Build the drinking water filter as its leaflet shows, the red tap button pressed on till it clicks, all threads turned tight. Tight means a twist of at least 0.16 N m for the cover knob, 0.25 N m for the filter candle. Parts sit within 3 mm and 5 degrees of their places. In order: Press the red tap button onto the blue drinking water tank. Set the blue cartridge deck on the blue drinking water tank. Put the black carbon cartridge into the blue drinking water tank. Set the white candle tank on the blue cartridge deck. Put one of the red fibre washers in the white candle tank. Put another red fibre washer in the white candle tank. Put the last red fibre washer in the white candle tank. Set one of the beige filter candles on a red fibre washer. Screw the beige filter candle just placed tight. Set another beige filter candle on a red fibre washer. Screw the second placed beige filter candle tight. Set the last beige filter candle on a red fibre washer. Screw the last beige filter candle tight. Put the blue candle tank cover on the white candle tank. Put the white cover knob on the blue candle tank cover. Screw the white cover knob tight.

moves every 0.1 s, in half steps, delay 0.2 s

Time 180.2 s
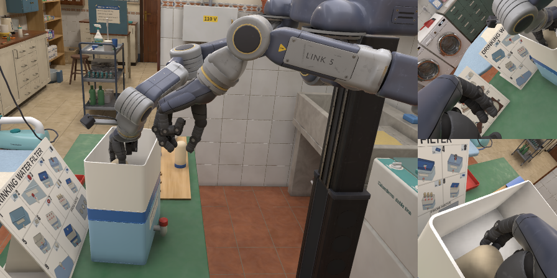C521 R446614479500600500459500591046t515516624i524577626m506577626r490542556l478542551e488548525 L491566412500600501597500474020t515470624i524435626m506435626r490460566l479461559e588526376

R502498503500402500500t500498500l500499503e474482594
R503498505500396500500i499501500r500499507l500498505
R503498505500396500500i499500500l500499503e486478598
R504500502499396498500r500500504l500500503
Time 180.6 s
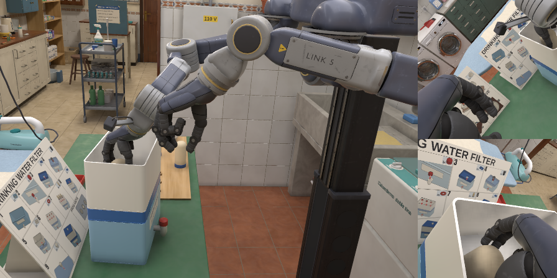C521 R446614479500600500418500557054t515512624i524582626m506581626r490541559l479541554e483545539 L491566412500600501597500474020t515470624i524435626m506435626r490460566l479461559e588526376

R503498501499396498500r500500502l500500502e501476592
R503498501498398501500r500500502
R501496502498410501500e507472564
R501498502499426498500l501500501e503464536
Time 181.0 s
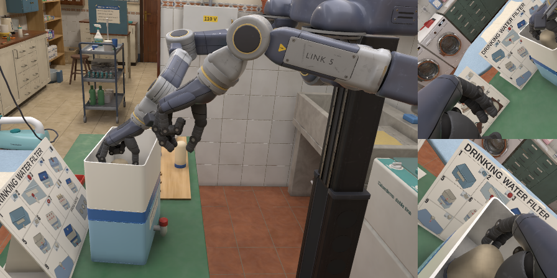C521 R446614479500600501402500481054t515512624i524582626m506581626r490540565l478540558e481540560 L491566412500600501597500474020t515470624i524435626m506435626r490460566l479461559e588526376

R498498501499434498500t500502500i500498500m500498500l501499501
R497496502498454501500t500510500i500490500m500490500e501482509
R498496501497482502500t500512500i500488500m500488500
Rt500501500i500499500m501499500
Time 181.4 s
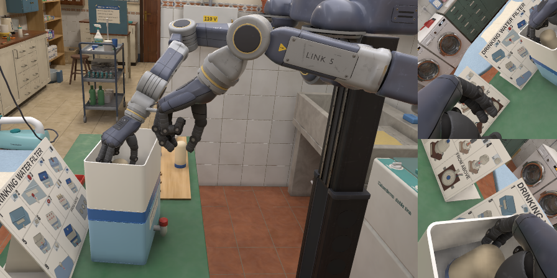C521 R446614479500600501431501428054t515512624i524581626m506581626r490540566l479539559e482534569 L491566412500600501597500474020t515470624i524435626m506435626r490460566l479461559e588526376

R502498503499502498500t501509498i499498499m500498498r500500499l500500499
R504500502499522498500t502521495i499492498m500492496r500500497l500500498e501524497
R504500502500552500500t502529492i499486497m500487495l501500497
R501498502500572500500t503527493m500487496r500500497
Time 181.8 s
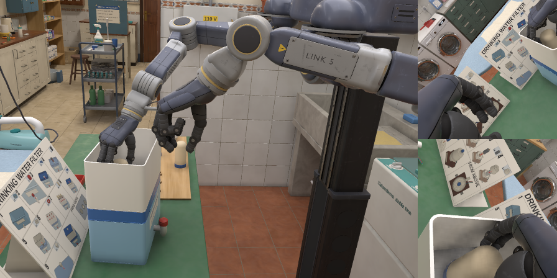C521 R446614479500600500437500422045t515517624i524577626m506577626r490540566l479539559e482533570 L491566412500600501597500474020t515470624i524435626m506435626r490460566l479461559e588526376

R500498500500580500500t503528493i498483497m500483496r500500497l501501497
R501498502498582501500r500500497
R501498502499584503500t504529492m499484496r500500497l500500498e494520430
R501498502501584502500m499485495r500500497l500500498
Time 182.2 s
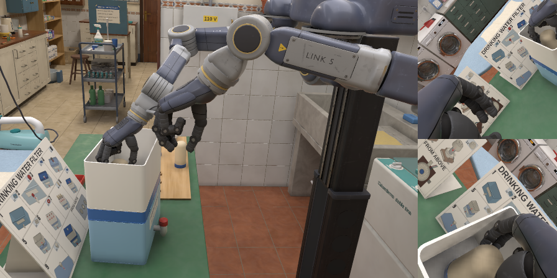C521 R446614479501600500408500460042t514519624i524576625m506576625r490540562l479539556e482540565 L491566412500600501597500474020t515470624i524435626m506435626r490460566l479461559e588526376

R501498502500584500500e501514415
R502498503500574500500
R504498502500548500500t505530492r500501498l500501499
R502498503502530499500
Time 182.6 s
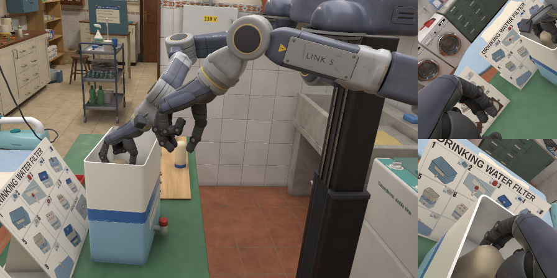C521 R446614479500600499403500522041t514519624i524575625m506575625r490540559l479540553e482544550 L491566412500600501597500474020t515470624i524435626m506435626r490460566l479461559e588526376

R502498503502524499500
R503498505501524502500t509530492r499501499l500501499
R503498505501524502500
R504498502500524500500e504496472
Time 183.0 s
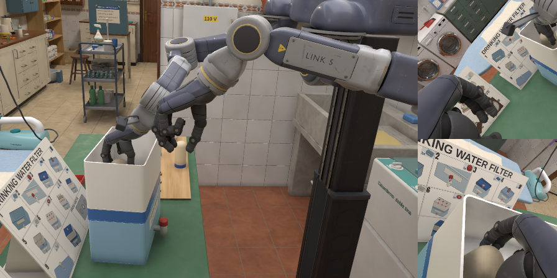C521 R446614479500600500413500549041t511519624i524575625m506575625r491541557l479541552e483546542 L491566412500600501597500474020t515470624i524435626m506435626r490460566l479461559e588526376

R504498502500524500500t510530491r500502499
R502498503500524500500
R502498503500526500500t513530491m499484495e507500474
R505498504500522500500
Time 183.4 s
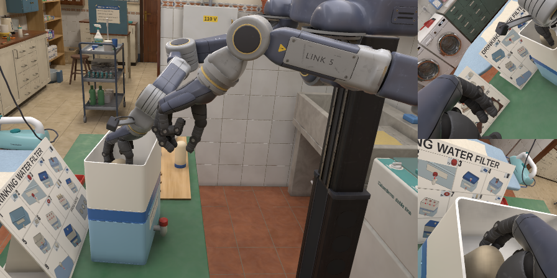C521 R446614479500600500422500563041t510519624i525574625m507575625r490542556l478542551e484546537 L491566412500600501597500474020t515470624i524435626m506435626r490460566l479461559e588526376

hold
Rt515530492
hold
Rt516530491
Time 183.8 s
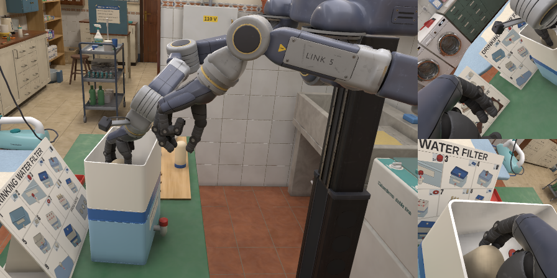C521 R446614479500600500430500572041t510519624i525574625m507576625r490543556l478542551e485546534 L491566412500600501597500474020t515470624i524435626m506435626r490460566l479461559e588526376

Rt510517497i498492499m499491498
R502498503500506500500t501502500i500499500m500499500
Rt500499500i500501500m500501500
Rt500498500i500503500m500503500
R501494502498500501500t501497500i500504500m500504500
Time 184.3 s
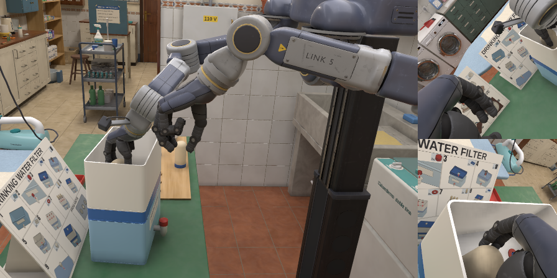C521 R446614479500600500431500572042t510518624i526575626m507576626r490543556l478542551e485546533 L491566412500600501597500474020t515470624i524435626m506435626r490460566l479461559e588526376

R501486502t502494500i499505500m500505500r500499502l500499501
R502472503t503496500i499503500m500502500r500498504l500499503
R504452502500498500500t504498501i499501500r500499503l500499503
R504430502500492500500i499500500r500499506l501499506e490462506
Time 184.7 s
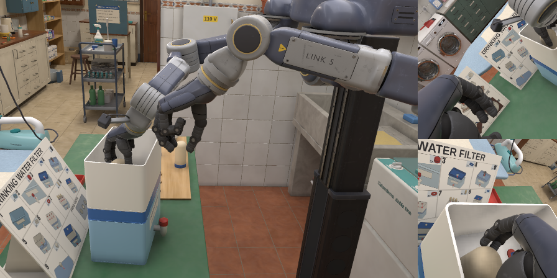C521 R446613479499600500431500573051t510514624i525579626m507581626r490543556l478541551e484545534 L491566412500600501597500474020t515470624i524435626m506435626r490460566l479461559e588526376

R502412503500486500500t502501500e488450515
R502422503500486500500r500500504l501499504e492470514
R504458502t501501500r500500502l500500502e500516504
Rr500500502l500500501e507548496
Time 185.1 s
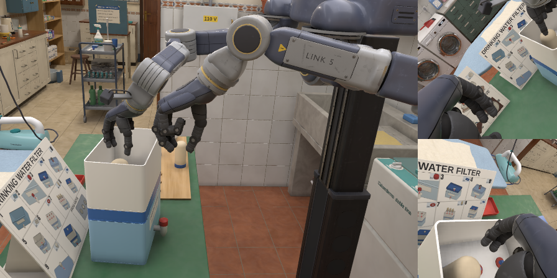C521 R446596479499600500426500568053t514513624i524581626m507581626r490541563l479540558e482538537 L491566412500600501597500474020t515470624i524435626m506435626r490460566l479461559e588526376

Re512560493
Re515558490
Re519558488
R502500503e521554485
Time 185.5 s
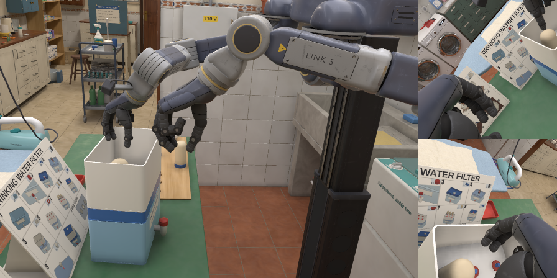C521 R446593479500600500425500566052t515513625i524581626m507581626r490541566l479539559e483545538 L491566412500600501597500474020t515470624i524435626m506435626r490460566l479461559e588526376

Re521548485
Re523546481
Re527544479
Re527540476
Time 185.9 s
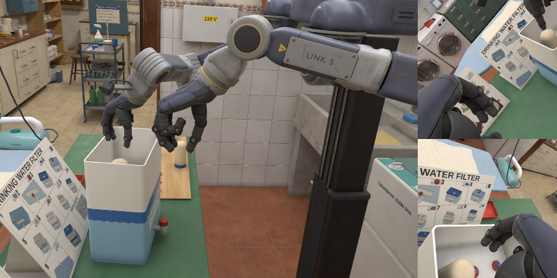C521 R446593479500600500425500566052t515513625i524581626m507581626r490541566l479539559e488557535 L491566412500600501597500474020t515470624i524435626m506435626r490460566l479461559e588526376

Re529538475
Re531536474
Re531532471
Re533528470
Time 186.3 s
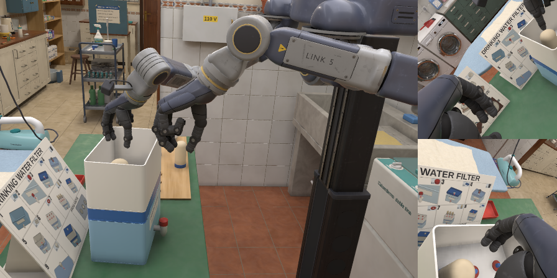C521 R446593479500600500425500567052t515513625i524581626m507581626r490541566l479539559e494566531 L491566412500600501597500474020t515470624i524435626m506435626r490460566l479461559e588526376

Re533524470
Re534522467
Re534518467
Re534514467
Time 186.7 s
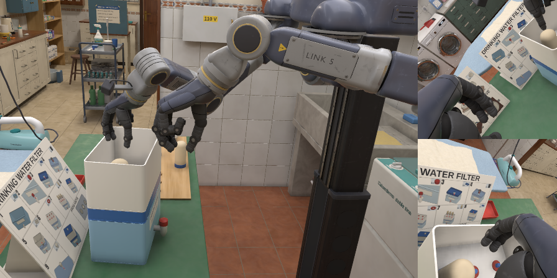C521 R446593479500600499425500567052t515513625i524581626m507581626r490541566l479539559e501573525 L491566412500600501597500474020t515470624i524435626m506435626r490460566l479461559e588526376

Re535512466
Re534510464
Re534506464
Re534502464
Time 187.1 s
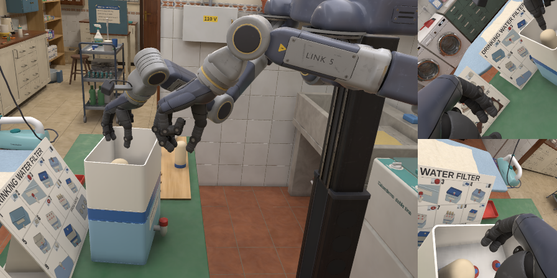C521 R446593479500600499425500567052t515513625i524581626m507581626r490541566l479539559e509577518 L491566412500600501597500474020t515470624i524435626m506435626r490460566l479461559e587526376

Re536498463
Re536496463
Re533492463
R502490503501498502500t500495500i500505500m500505500e529490468
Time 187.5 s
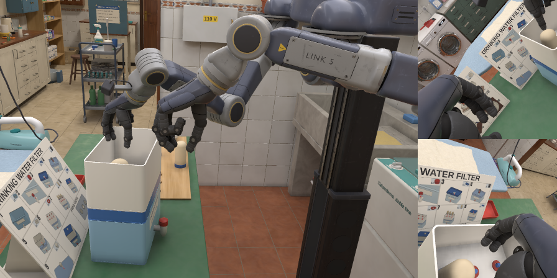C521 R446593479500600499425500566052t515513625i524581626m507581626r490541566l479539559e517578510 L491566412500600501597500474020t515470624i524435626m506435626r490460566l479461559e587526376

R505458511500490500500t500494500i500506500e512488478
R508436524500482500500e502494492
R514452548500478500500e508514509
R518484574501476502500e517538527
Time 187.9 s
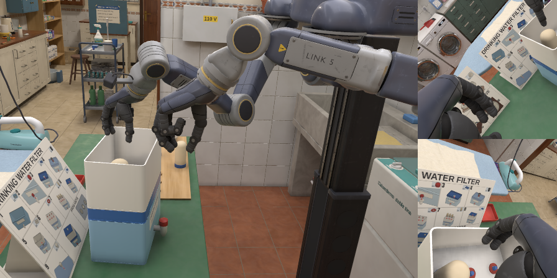C521 R446587480500600499422500562062t514509625i524586626m507585626r490541566l479539559e523576504 L491566412500600501597500474020t515470624i524435626m506435626r490460566l479461559e587526376

R522512592501478502500e522554547
R524528603500478500500
R526532606500478500500
R525532605502478499500
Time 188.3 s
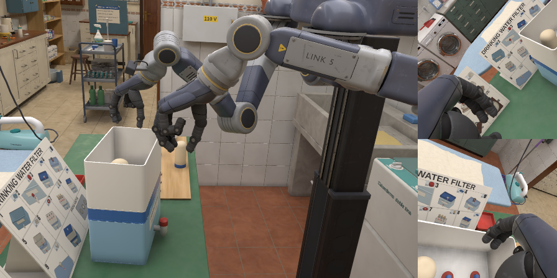C521 R450586497499600500412499548063t514508625i524586626m507586626r490541566l479539559e526583510 L491566412500600501597500474020t515470624i524435626m506435626r490460566l479461559e587526376

R524532603502478499500
R525532605500478500500
R525532605500478500500
R525532605500478500500
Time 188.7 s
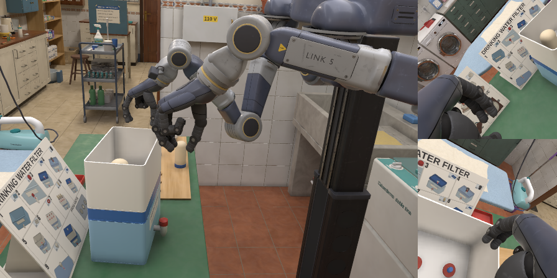C521 R455593520499600500405499532063t514508625i524586626m507586626r490541566l479539559e533595524 L491566412500600501597500474020t515470624i524435626m506435626r490460566l479461559e587526376

R525532605500478500500
R525532605500478500500
R525532605500478500500
R525532605500478500500
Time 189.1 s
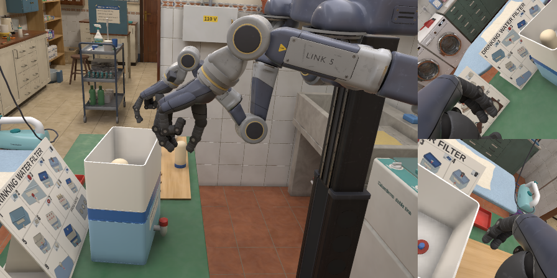C521 R460600543500600500401500515063t514508625i524586626m507586626r490541566l479539559e541601538 L491566412500600501597500474020t515470624i524435626m506435626r490460566l479461559e587526376

R525532605500478500500
R525534605500478500500
R525534605500478500500
R525532605500478500500
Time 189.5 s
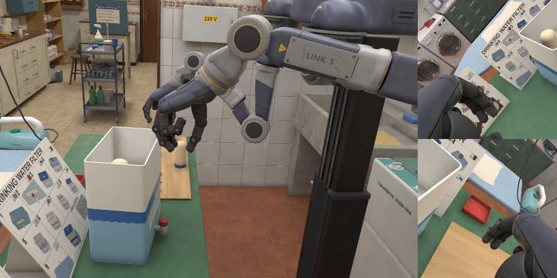C521 R465607566500600500400500498063t514508625i524586626m507586626r490541566l479539559e546603545 L491566412500600501597500474020t515470624i524435626m506435626r490460566l479461559e587526376

R525532605501478502500
R525532605501478502500
R524532603502478499500
R524532603502478499500
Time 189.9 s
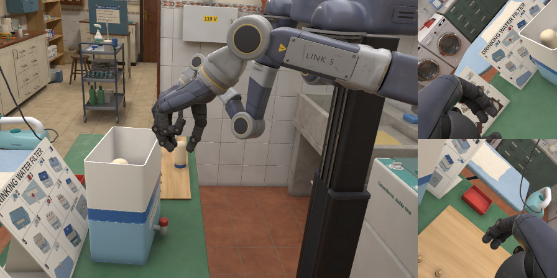C521 R469614586499600499401499484063t514508625i524586626m507586626r490541566l479539559e540602547 L491566412500600501597500474020t515470624i524435626m506435626r490460566l479461559e587526376

R525532605502478499500
R526534602502478499500
R522544588501476502500
R517556569501478502500
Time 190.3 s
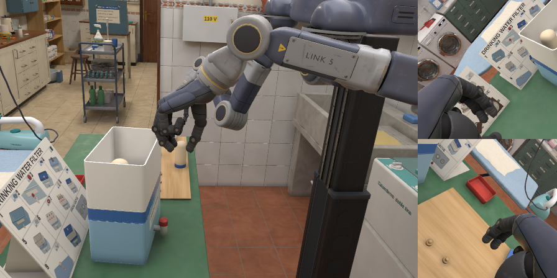C521 R474622611500600499406500465063t514508625i524586626m507586626r490541566l479539559e525598557 L491566412500600501597500474020t515470624i524435626m506435626r490460566l479461559e587526376

R512570542502480499500
R507576519502482499500
R503562505503486501500e499498510
R500540500503492501500
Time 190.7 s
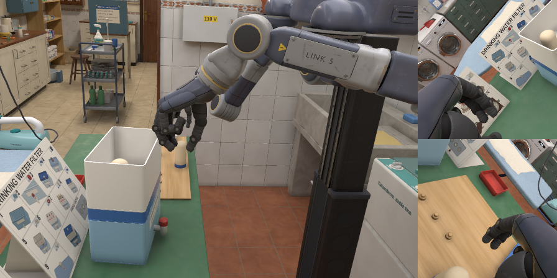C521 R477636624500600499413500450063t514508625i524586626m507586626r490541566l479539559e521593570 L491566412500600501597500474020t515470624i524435626m506435626r490460566l479461559e587527376

R502518499
hold
hold
hold
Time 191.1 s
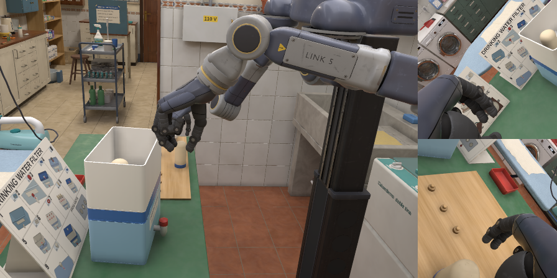C521 R477644624500600500416500446063t514508625i524586626m507586626r490541566l479539559e521593571 L490566412500600501597500474020t515470624i524435626m506435626r490460566l479461559e587527376

hold
hold
R501500497500498500500
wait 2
R503502501
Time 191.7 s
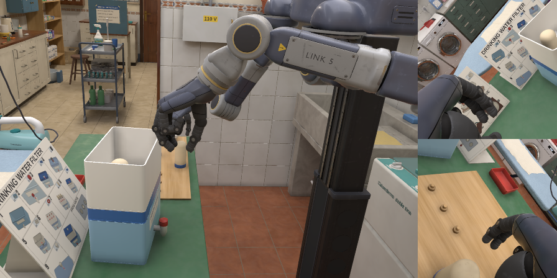C521 R477644624500600500416500445063t514508625i524586626m507586626r490541566l479539559e521593571 L491566412500600501597500474020t515470624i524435626m506435626r490460566l479461559e587526376

R506510501
R509520504
R510530505
R510540505
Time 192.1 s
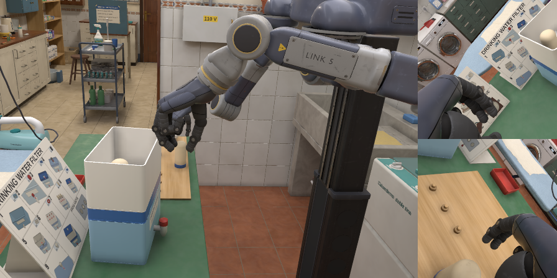C521 R477645624500600500417500445063t514508625i524586626m507586626r490541566l479539559e521593571 L491566412500600501597500474020t515470624i524435626m506435626r490460566l479461559e587526376

R507540503
R503536501t501503500i500497500m500497500
R502528499t501504500i500499500m499498500
R503518501t501509500i499497500m499495499r500500498l500500499
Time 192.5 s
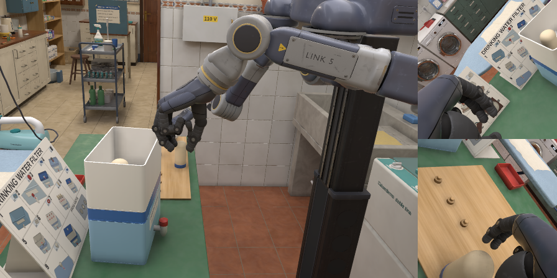C521 R479653625500600500417500445063t514508625i524586626m507586626r490541566l479539559e523594572 L491566412500600501597500474020t515470624i524435626m506435626r490460566l479461559e587526376

R503508501t500501500i500499500m500499500r500499500l500500501
Rt500506499i500496499m500496499r500500499l500500499
Rt499497500i500499500m500501500r500500501l500500501
Rt500502500i500497500m500496500r500500501
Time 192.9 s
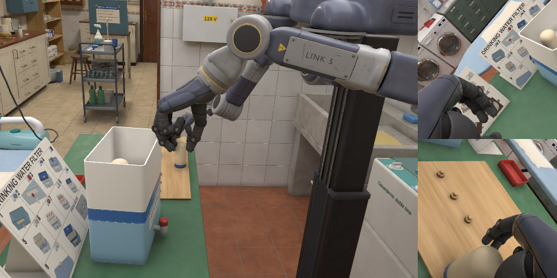C521 R479658625500600500417500445054t516514625i523584626m506582625r490540565l478539559e523594573 L491566412500600501597500474020t515470624i524435626m506435626r490460566l479461559e587526376

Rt500499500i500489500m500489500
Ri500488500m500488500
Rt500502500i500499500m500501500
Rt500510499i500503499m500502499r500500499l501500499
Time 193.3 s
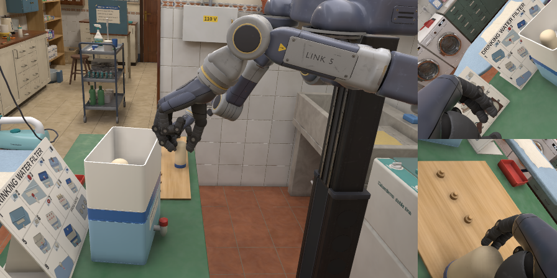C521 R479658625500600500417500445048t515514624i524578626m506577625r490540566l478539560e523594573 L491566412500600501597500474020t515470624i524435626m506435626r490460566l479461559e587526376

Rt501517498i499499499m500498499r500500497l501500497
Rt501517497i499493499m500492498
Rt501514498i499492499m500491498r500500497l501500497
Rt501515498i499490499m500489498r500500497
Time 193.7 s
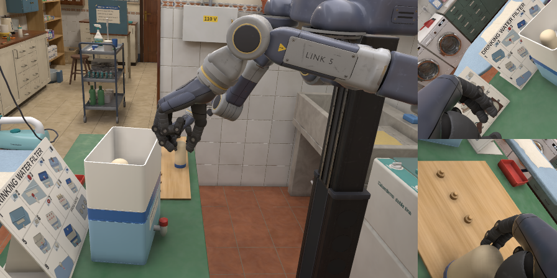C521 R479658625500600500417500445044t515518624i524577625m506576625r490540565l479539559e523594573 L491566412500600501597500474020t515470624i524435626m506435626r490460566l479461559e587526376

Rr500500497l500500498
Rt500517497m500491498r500500497l500500498
R501498502500502500500r500500497l500500498
R503492501500506500500
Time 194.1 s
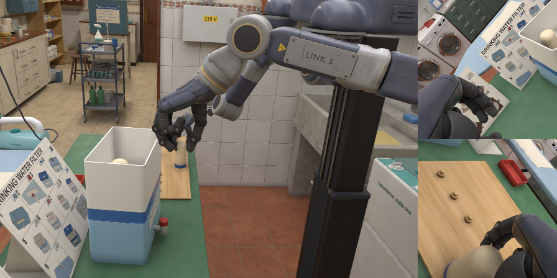C521 R479658625500600500417500445043t515517624i523575625m506574625r490540561l479539555e523594573 L491566412500600501597500474020t515470624i524435626m506435626r490460566l479461559e587526376

R502484499500510500500t501518497r500501498l500501498
R499468491500518500500
R499454479500524500500
R497438462498526501500r499501499l500501499
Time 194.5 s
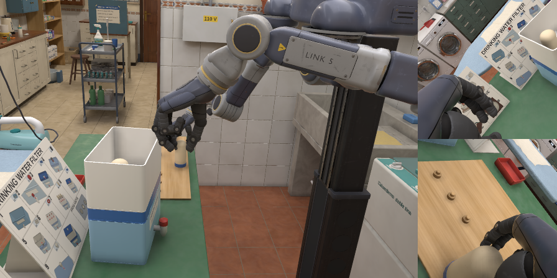C521 R479656625500600500414500449043t515517624i523575625m506574625r491540558l479540553e523594571 L491566412500600501597500474020t515470624i524435626m506435626r490460566l479461559e587526376

R494430445498524501500
R490426435500522500500
R489424429500522500500r500502499l500501499
R489422429500520500500
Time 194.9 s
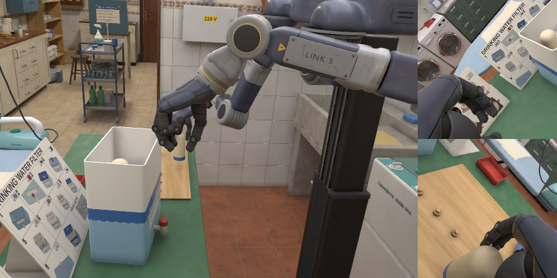C521 R478644617500600500406500466043t515517624i523575625m506574625r490541557l478541552e528599560 L491566412500600501597500474020t515470624i524435626m506435626r490460566l479461559e587526376

R490424431498518501500
R489426434
R487428437497498499500
R486432443499484498500e470492493
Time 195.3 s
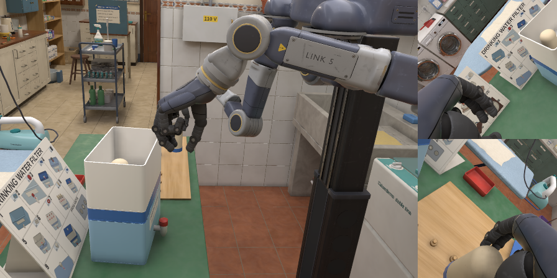C521 R475627601500600501402500480043t515517624i523575625m506574625r490543556l478542551e539602550 L491566412500600501597500474020t515470624i524435626m506435626r490460566l479461559e587526376

R483434447500474500500
R481434451498466501500
R483438454498464501500
R489448464500470500500
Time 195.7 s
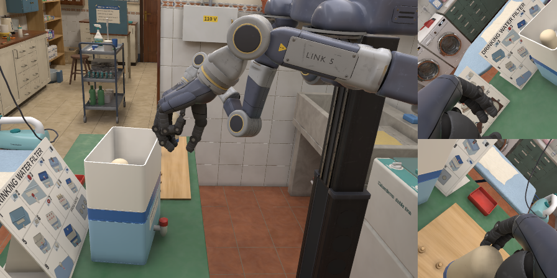C521 R472612588500600501404500471043t515517624i523575625m506574625r490543556l478542551e536601549 L491566412500600501597500474020t515470624i524435626m506435626r490460566l479461559e587526376

R491460475500478500500e469488515
R492466479498484501500e492498536
R492468479498484501500e511504559
R492466476500480500500e516500575
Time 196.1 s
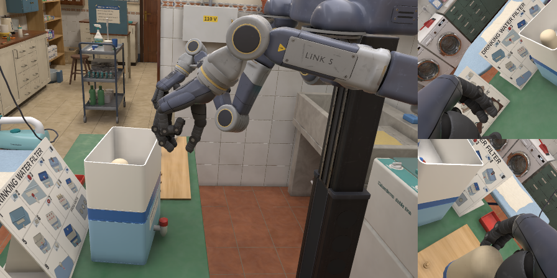C521 R468601579499600501413500450043t515517624i523575625m506574625r490543556l478542551e526598551 L490566412500600501597500474020t515470624i524435626m506435626r490460566l479461559e587526376

R492464472499478498500e510492576
R493464469497478499500e501486570
R489458464498476501500e491480569
R485444457500468500500e476466574
